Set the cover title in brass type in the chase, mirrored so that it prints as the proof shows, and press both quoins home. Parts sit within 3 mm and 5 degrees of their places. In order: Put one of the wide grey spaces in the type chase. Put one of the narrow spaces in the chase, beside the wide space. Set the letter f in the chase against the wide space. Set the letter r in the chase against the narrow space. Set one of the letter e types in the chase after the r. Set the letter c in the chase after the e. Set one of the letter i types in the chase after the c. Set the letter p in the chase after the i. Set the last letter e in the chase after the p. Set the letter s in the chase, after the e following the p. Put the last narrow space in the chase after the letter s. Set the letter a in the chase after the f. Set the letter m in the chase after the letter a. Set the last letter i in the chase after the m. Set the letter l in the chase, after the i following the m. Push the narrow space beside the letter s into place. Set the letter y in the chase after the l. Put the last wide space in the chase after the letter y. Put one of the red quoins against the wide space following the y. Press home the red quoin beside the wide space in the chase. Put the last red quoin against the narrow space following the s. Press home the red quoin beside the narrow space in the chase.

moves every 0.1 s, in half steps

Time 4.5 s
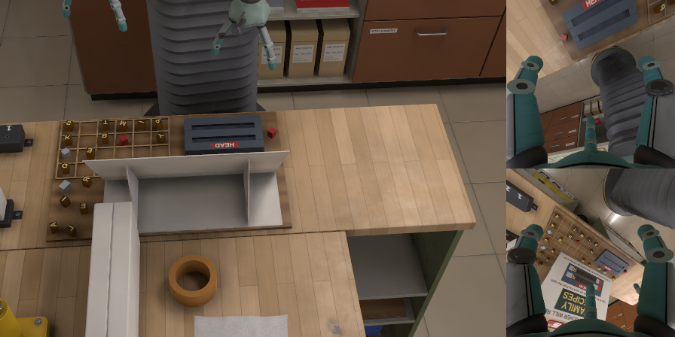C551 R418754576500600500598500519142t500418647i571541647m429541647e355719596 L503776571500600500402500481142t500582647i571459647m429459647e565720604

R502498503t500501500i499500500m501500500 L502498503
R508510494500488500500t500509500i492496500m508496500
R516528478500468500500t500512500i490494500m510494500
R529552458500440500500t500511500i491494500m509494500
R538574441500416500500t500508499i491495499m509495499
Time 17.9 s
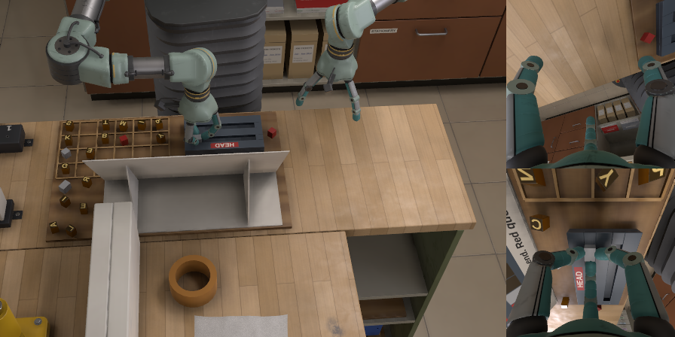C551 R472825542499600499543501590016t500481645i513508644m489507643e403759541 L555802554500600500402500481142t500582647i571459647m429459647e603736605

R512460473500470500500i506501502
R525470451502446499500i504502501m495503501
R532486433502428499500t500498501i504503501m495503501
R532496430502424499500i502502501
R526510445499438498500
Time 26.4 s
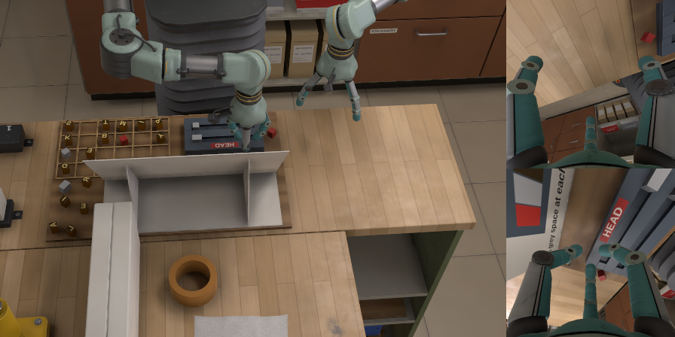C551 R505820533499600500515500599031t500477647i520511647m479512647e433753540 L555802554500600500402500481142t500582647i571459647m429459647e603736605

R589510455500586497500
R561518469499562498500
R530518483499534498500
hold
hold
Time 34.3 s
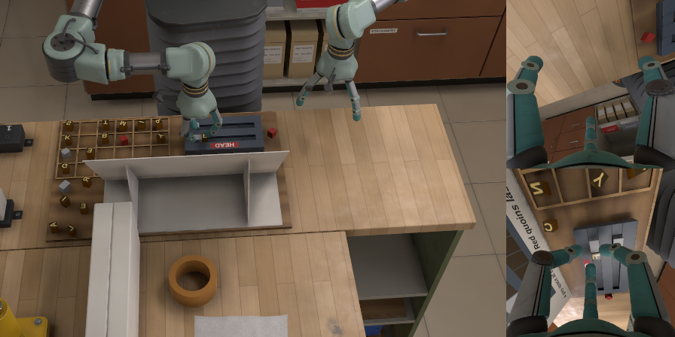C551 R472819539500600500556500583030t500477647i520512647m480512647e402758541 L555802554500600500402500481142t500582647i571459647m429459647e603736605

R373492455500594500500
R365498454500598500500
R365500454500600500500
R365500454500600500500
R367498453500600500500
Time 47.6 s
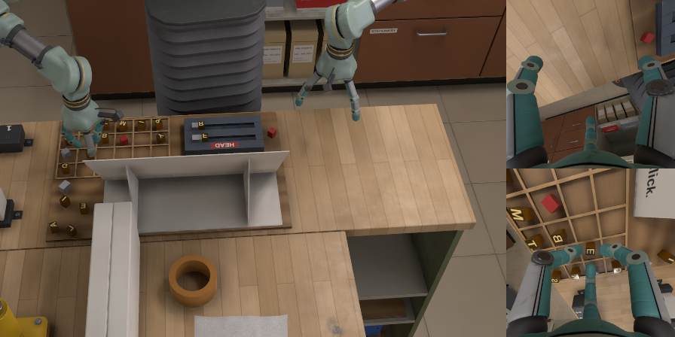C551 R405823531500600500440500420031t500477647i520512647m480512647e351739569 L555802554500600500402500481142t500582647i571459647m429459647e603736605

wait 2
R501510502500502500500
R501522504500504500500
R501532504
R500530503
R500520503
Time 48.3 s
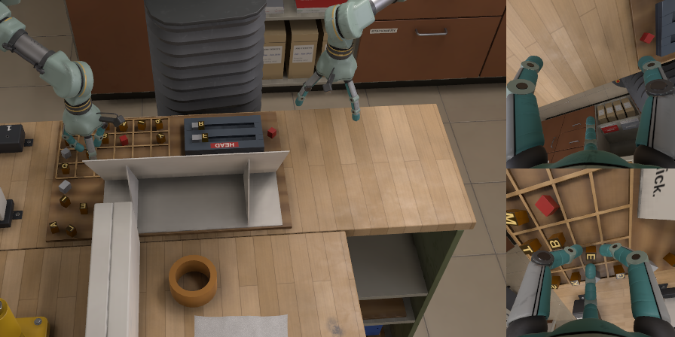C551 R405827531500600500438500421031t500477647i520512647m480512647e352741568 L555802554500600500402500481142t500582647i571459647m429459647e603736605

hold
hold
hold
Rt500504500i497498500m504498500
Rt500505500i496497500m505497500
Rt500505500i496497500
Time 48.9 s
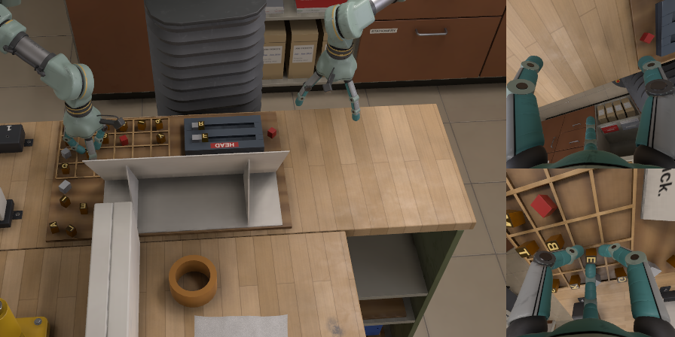C551 R405829531500600500438500421027t500479647i519511647m481511647e352742568 L555802554500600500402500481142t500582647i571459647m429459647e603736605

Rt500505500i496497500m505497500
Rt500505500i496498500m505497500
Rt500503500i495498500m505497500
Rt500502499i497499499m503499499
Rt500505497i493496496m506497496
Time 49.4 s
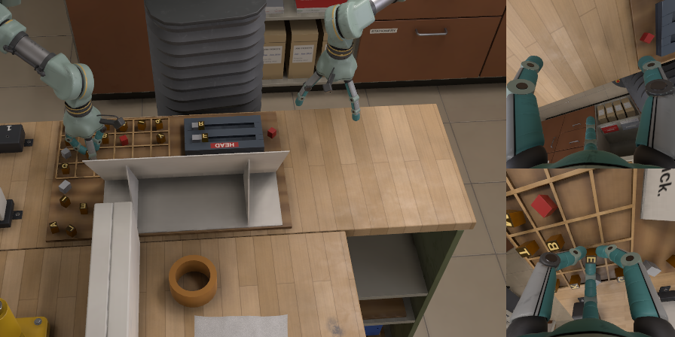C551 R405829531500600500438500421017t500484647i515509648m486508648e352742568 L555802554500600500402500481142t500582647i571459647m429459647e603736605

R501494502t500504498i495497497m505497497
R501474502
R504450502500504500500m504498498
R520434507500524500500
R544434515500550500500e519470486
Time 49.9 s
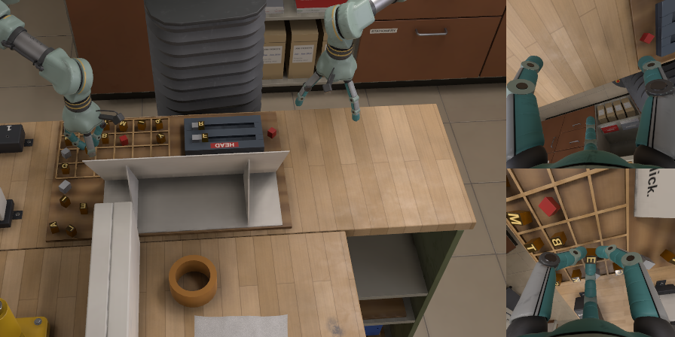C551 R406823531500600500436500424017t500484647i515509647m486508647e351739569 L555802554500600500402500481142t500582647i571459647m429459647e603736605

R570452522500578500500e536478468
R586474528501596502500
R596490530501606502500
R597496532500610500500t500504498i495496497m506498497
R597498532499612498500i495495497m506497497
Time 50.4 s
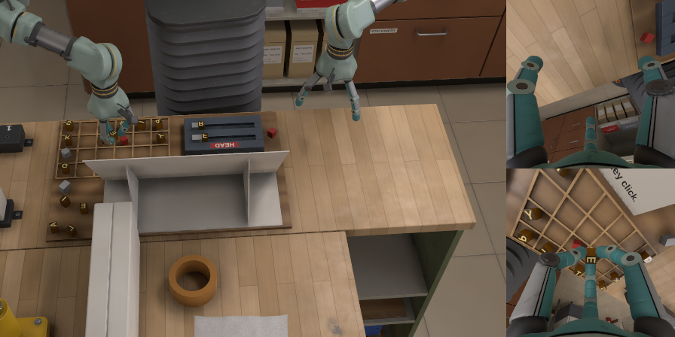C551 R423817536499600500402499479016t500484647i515509647m486508647e360737560 L555802554500600500402500481142t500582647i571459647m429459647e603736605

R597496532499612498500
R596498530500612497500
R596496530502612499500t500505498i494496497
R596498530502612499500
R597498532500612500500
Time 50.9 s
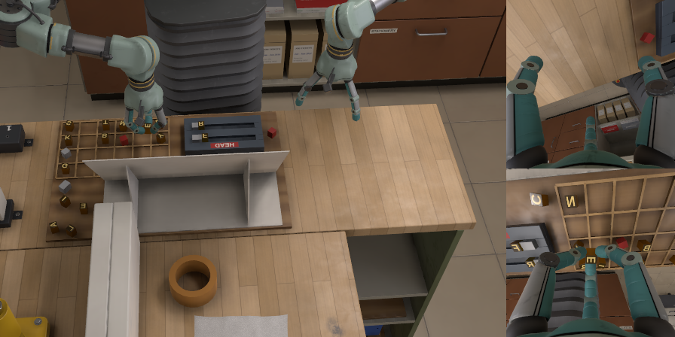C551 R441817541500600500413500549016t500484647i515508647m487508647e375743550 L555802554500600500402500481142t500582647i571459647m429459647e603736605

R597498532500612500500e593526457
R597498532499612498500e597530462
R596496530499612498500
R594498532500612500500
R595496529500610500500
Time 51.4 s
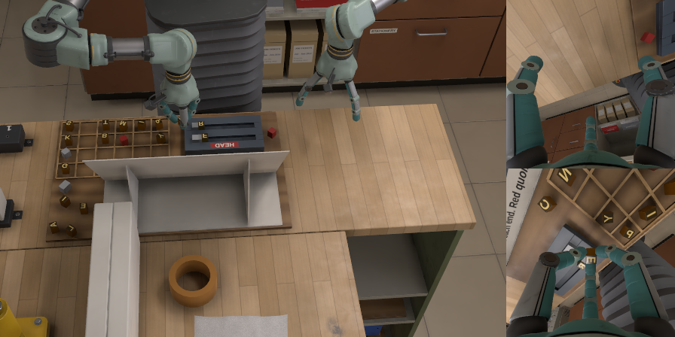C551 R464817548500600500483500599016t500484647i515508647m487508647e395749542 L555802554500600500402500481142t500582647i571459647m429459647e603737605

R589498528500604500500
R574506524499586498500
R554512519499564498500
R530510513500538497500
hold
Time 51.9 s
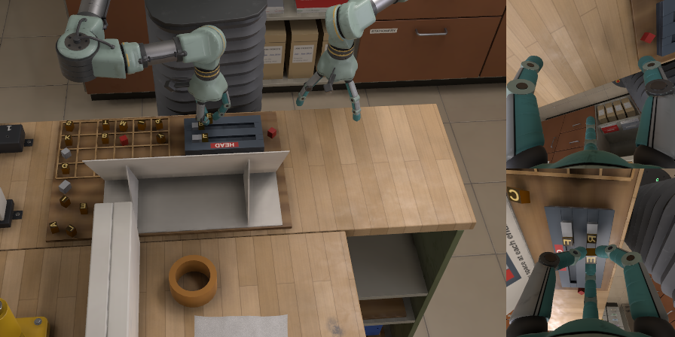C551 R478818552500600500538500592016t500484647i515508647m487508647e410757539 L555802554500600500402500481142t500582647i571459647m429459647e603737605

R500500503
R497498502500500500500
hold
hold
R497506500500500503500
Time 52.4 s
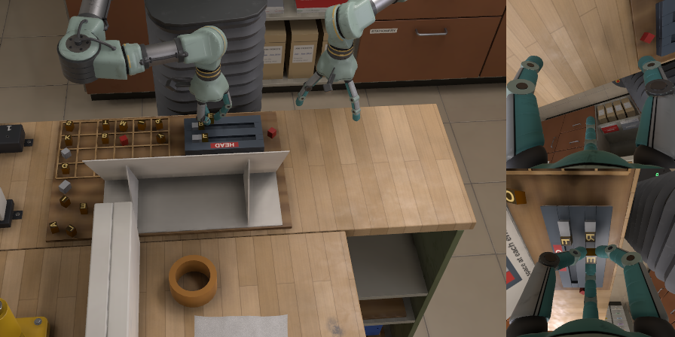C551 R479819553500600500542500591016t500484647i515508647m487508647e410757539 L555802554500600500402500481142t500582647i571459647m429459647e603737605

R497516500
R497522500500500503500
R497522502
R497518502
R498514501
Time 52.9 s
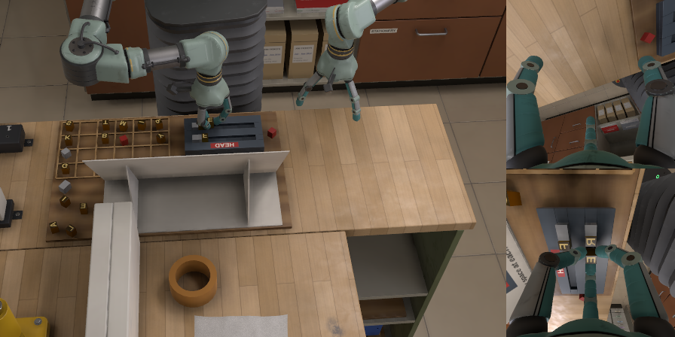C551 R479823552499600500542501591016t500484647i515508647m487508647e411759540 L555802554500600500402500481142t500582647i571459647m429459647e603737606

R498512501
R498512501
hold
hold
hold
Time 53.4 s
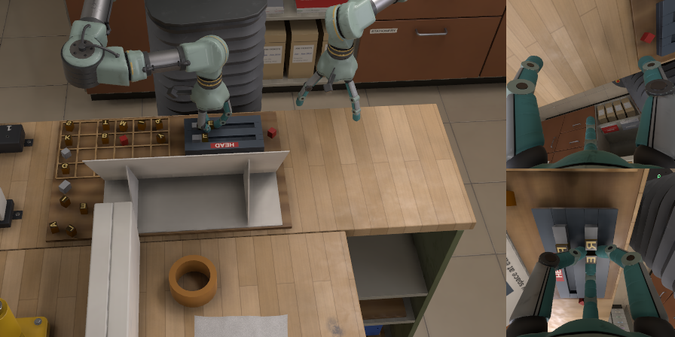C551 R479826552499600500542501591016t500484647i515508647m487508647e411761540 L555802554500600500402500481142t500582647i571459647m429459647e603737606

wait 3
R496498501
hold
hold
R496498501
hold
Rm504497498
hold
Rt500502499i497498499m502499499
R496498501t500499500i500499500m501500500
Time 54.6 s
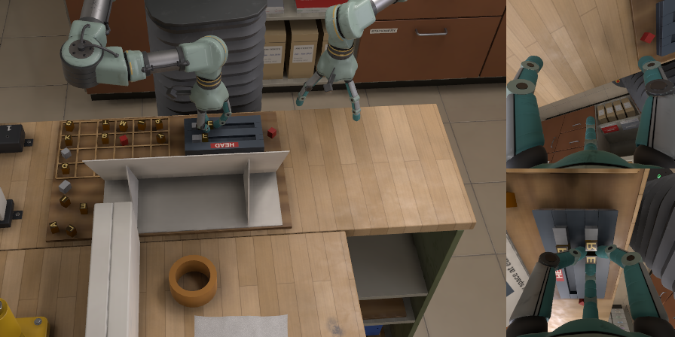C551 R479826552499600500542501591017t500484647i515509647m486508647e411761540 L555802554500600500402500481142t500582647i571459647m429459647e603737605

R494498502t500498500i501501500m499501500
Rt500497500i503501500m498501500
R491498502t500497500i504502500m497502500
R486498501t500495500i505503500m495503500
R480498500i505503500
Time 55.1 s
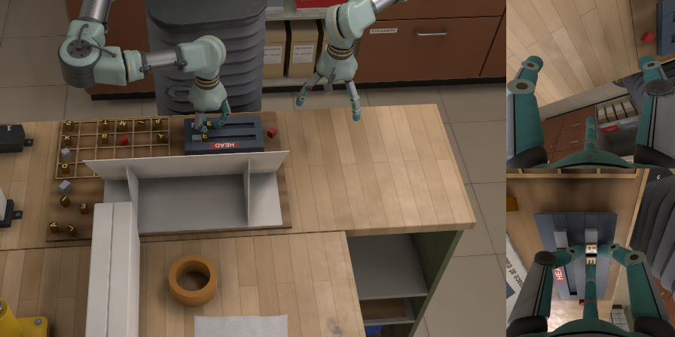C551 R477826552499600500542501591027t500479647i520511647m482511647e409761540 L555802554500600500402500481142t500582647i571459647m429459647e603737605

R478496501499500498500t500497500i503502500
R481496502500500497500
R487496502i499500500
Ri498499500
hold
Rm502499499
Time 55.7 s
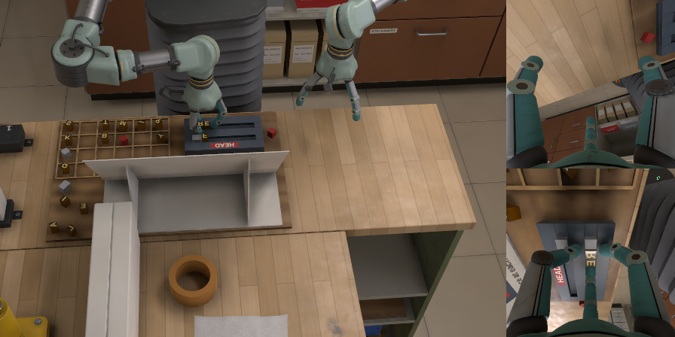C551 R475825552500600500542500591031t500477647i520512647m479512647e406761540 L555802554500600500402500481142t500582647i571459647m429459647e603737606

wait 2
R504498502m503499499
R510496503
R512488503
R508476501
R500466493497498500500m499500500
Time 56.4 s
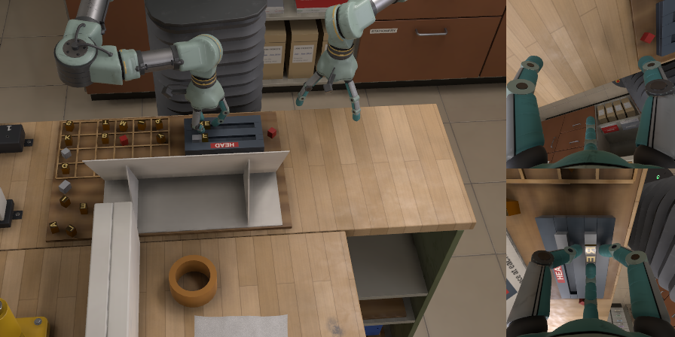C551 R476824552500600500542500591029t500477647i520512647m481511646e408760540 L555802554500600500402500481142t500582647i571459647m429459647e603737606

R490462480497494500500
R473470455497486500500
R460482430497478500500
R450494410496474501500
R446498403494472502500
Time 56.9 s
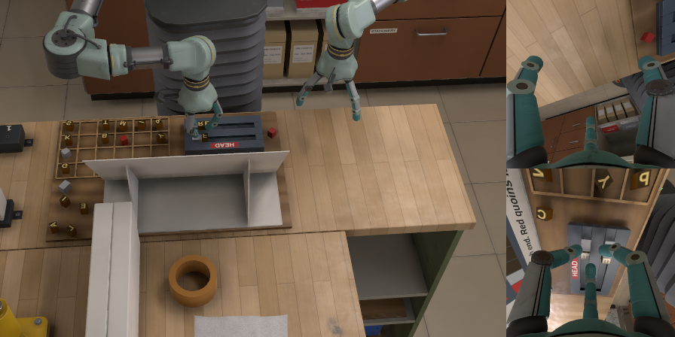C551 R471819542500600498533502595030t500477647i520512647m480511646e401754540 L555802554500600500402500481142t500582647i571459647m429459647e603737605

R446502403494470502500
R450504410494472502500
R460512430497478502500
R472518453497486502500
R486516478498492501500
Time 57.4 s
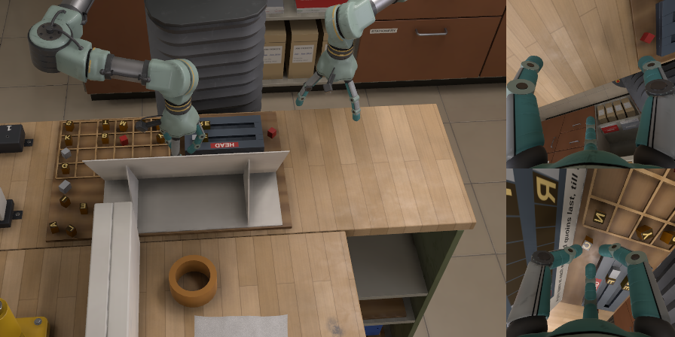C551 R463821525499600496516505599030t500477647i520512647m480511646e395752542 L555802554500600500402500481142t500582647i571459647m429459647e603737606

hold
hold
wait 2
R498498501
R498504501
R498516501500498500500
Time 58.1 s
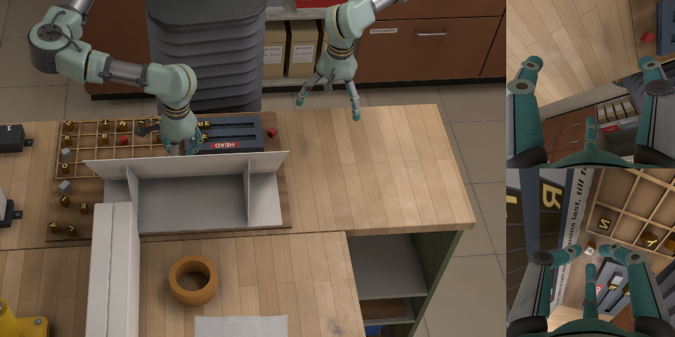C551 R462823523499600495514505599030t500477647i520512647m480511646e395753542 L555802554500600500402500481142t500582647i571459647m429459647e603737606

R500528503
R500532503
R500526503
hold
hold
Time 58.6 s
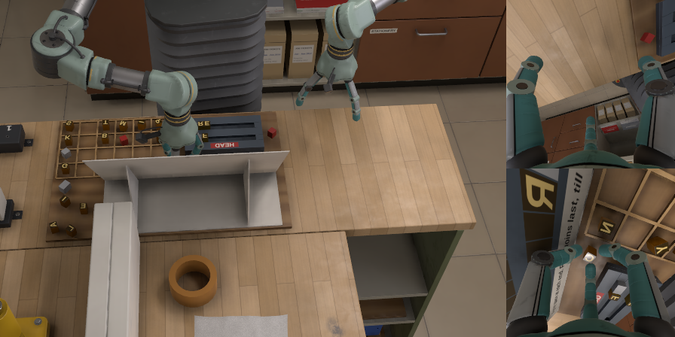C551 R462828523499600495513505599030t500477647i520512647m480511646e395756542 L555802554500600500402500481142t500582647i571459647m429459647e603737606

hold
hold
R498498501t500505500i496497500m504498500
hold
Rt500505500i495497500m504498500
Rt500505500i495498500m504498500
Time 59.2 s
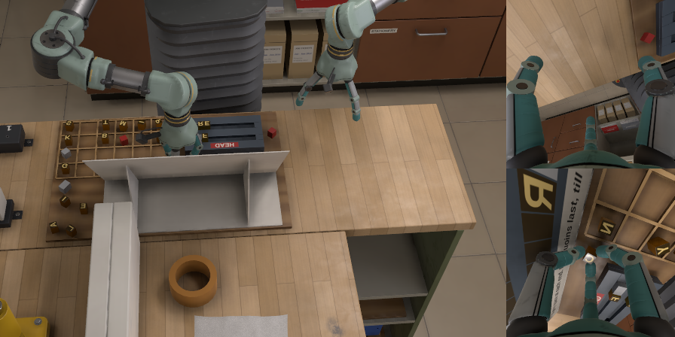C551 R462829523499600495513505599021t500482647i516509647m484510646e395756542 L555802554500600500402500481142t500582647i571459647m429459647e603737606

Rt500505500i495498500m504498500
Rt500505500i499500500m500499500
Rt500503498i496497497m504498498
Rt500504497i493496496m506496496
R500486503t500502498i494497497m506496497
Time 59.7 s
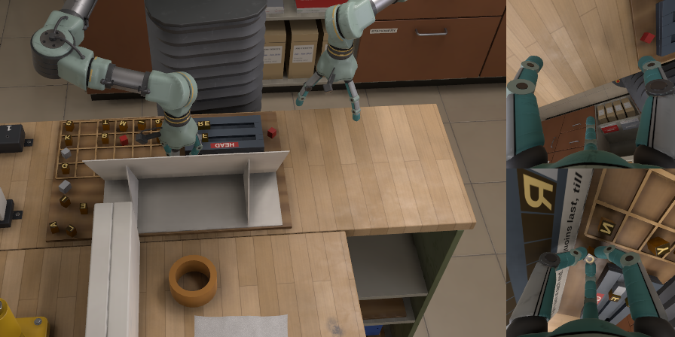C551 R462829523499600495513505599016t500485646i514507646m485509646e395756542 L555802554500600500402500481142t500582647i571459647m429459647e603737606

R498464501i496498498m505498498
R503442508500488500500i496499498
R510432520500470500500
R521440534500444500500
R531462547503422500500
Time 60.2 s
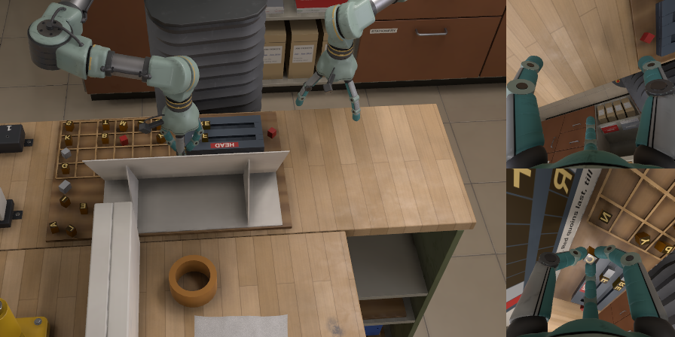C551 R464818526500600495493505600016t500485646i514508646m485509647e395749542 L555802554500600500402500481142t500582647i571459647m429459647e603737606

R538482557503406500500
R540494560503400500500
R540498563503398500500
R540496563502396499500i495499498m506497497
R540496563502396499500t500503499i494499498m507497497
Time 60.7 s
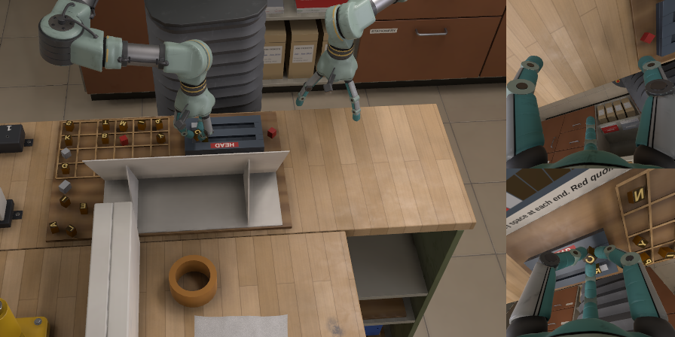C551 R473817539502600497428503569016t500485646i514508646m485509646e402745540 L555802554500600500402500481142t500582647i571459647m429459647e603737606

R539496561500396497500
R539498561500398497500
R537498559500400497500i494498498
R534502552499412498500
R525508539499432498500
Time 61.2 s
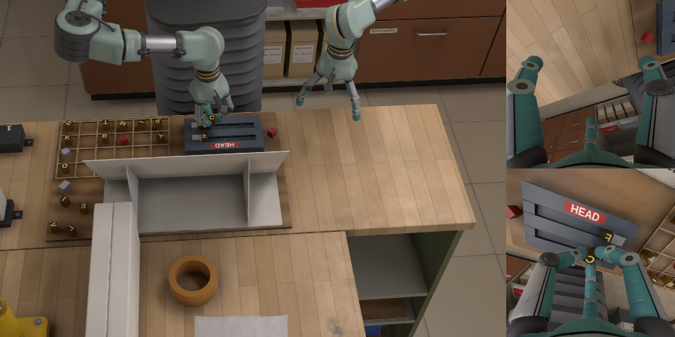C551 R481817550504600499400504506016t500485646i514508647m485509646e410742539 L555802554500600500402500481142t500582647i571459647m429459647e603737606

R515512526499456498500
Rt500502499i496499498m505498498
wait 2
Ri495499498
hold
R500498503
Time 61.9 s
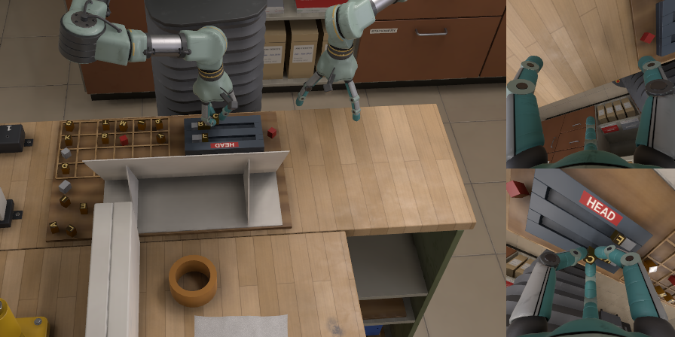C551 R483819553505600500400505492016t500485646i514508646m485509646e413742539 L555802554500600500402500481142t500582647i571459647m429459647e603737605

R500506503500498500500
R501514502
R498520501
R498520501500498500500
R498518501
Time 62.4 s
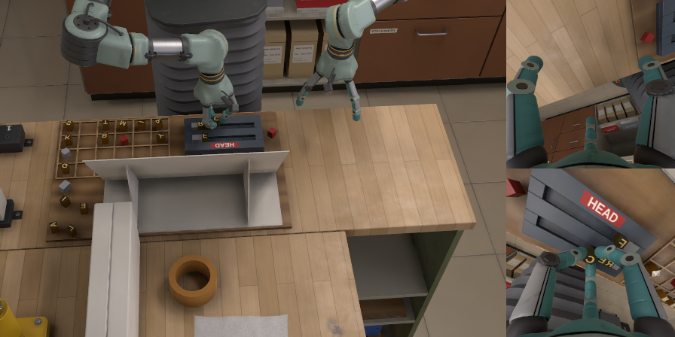C551 R483822553505600500401505491016t500485646i514508646m485509646e414744539 L555802554500600500402500481142t500582647i571459647m429459647e603737606

R498514501
R498512501
R498510501
R498508501
hold
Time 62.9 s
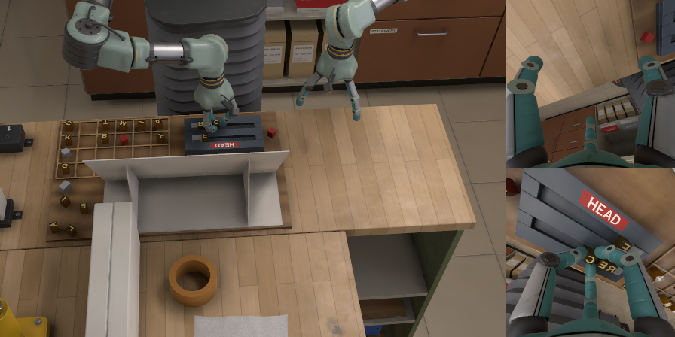C551 R483825553505600500401505490016t500485646i514508646m485509647e414746539 L555802555500600500402500481142t500582647i571459647m429459647e603737606

hold
hold
R497498502t500501500i498500499m503499499
R496498501t500501500i499500500m501500500
R494498502t500498500i501501500m499501500
R493498500t500497500i502502500m497502500
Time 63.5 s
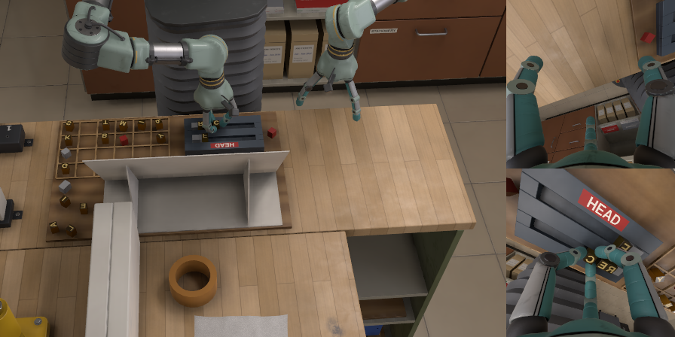C551 R483825553505600500401505490019t500484647i515508647m484509647e414746539 L555802554500600500402500481142t500582647i571459647m429459647e603737605

R487498502500502503500t500496500i504502500m496502500
R481498502499502506500t500494500i505503500m495503500
R478498501500502507500m495503500
R478496501500502507500m497502500
Rm501500500
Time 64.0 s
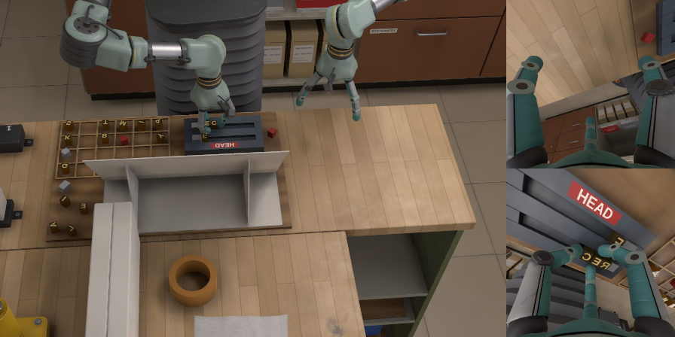C551 R480825553501600500400501491030t500477647i519511646m478513646e413745539 L555802554500600500402500481142t500582647i571459647m429459647e603737605

R490498500i502501500
Ri501501500
R496498501
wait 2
R504498502
R510496503i501500501
R512488503i501500501
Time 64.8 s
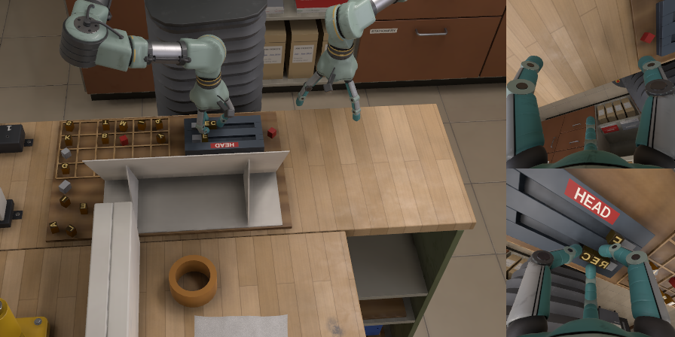C551 R479825552500600500400500492030t500477647i519512646m480512646e414745539 L555802554500600500402500481142t500582647i571459647m429459647e603737605

R508478504
R492466503500506500500
R474462505500514500500
R441468505500532500500
R409482506500548500500
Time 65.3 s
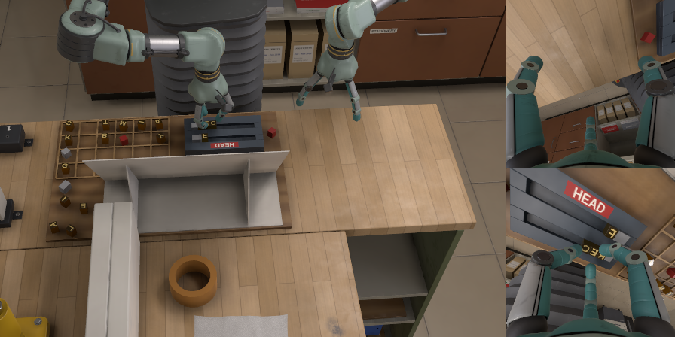C551 R477820553500600500400500499030t500477647i520512647m480512646e411741539 L555802554500600500402500481142t500582647i571459647m429459647e603737605

R385494507500560500500
R375500507500564500500
R373500508500566500500
R376500509498566501500
R379502509498564501500
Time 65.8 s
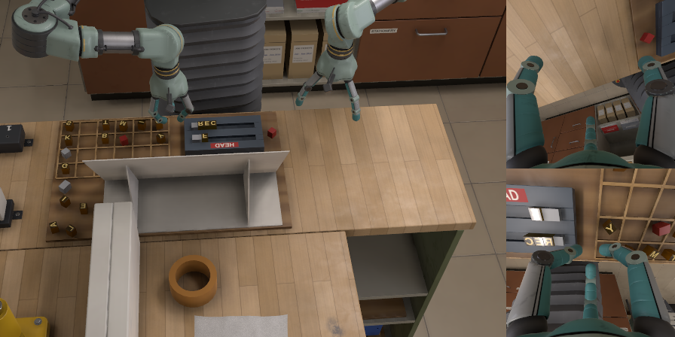C551 R455819554501600500408501539030t500477647i520512647m480512646e384744546 L555802554500600500402500481142t500582647i571459647m429459647e603737606

R384504510501560502500
R409512506500548500500
R436520505501532502500
R468518504500516500500
hold
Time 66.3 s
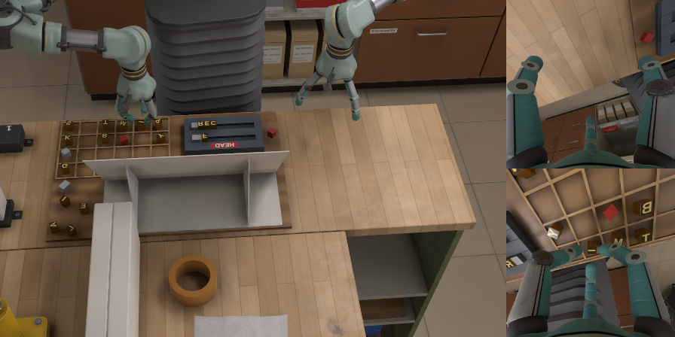C551 R435822555500600500428500569030t500477647i520512647m480512646e366747555 L555802555500600500402500481142t500582647i571459647m429459647e603737605

R498502501500502500500
hold
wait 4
R501496502
hold
hold
